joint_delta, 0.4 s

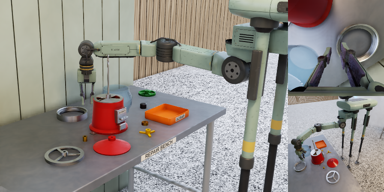R joints 8 94 -94 50 -86 89 -93, 882 197 84, 2 -1 -100, 71 71 0, 24. Torso joints 611. Base. Camera -368 1381 645, 58 -76 -30, -79 -62 2

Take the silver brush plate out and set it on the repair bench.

R653587541766490502328513 B500500500
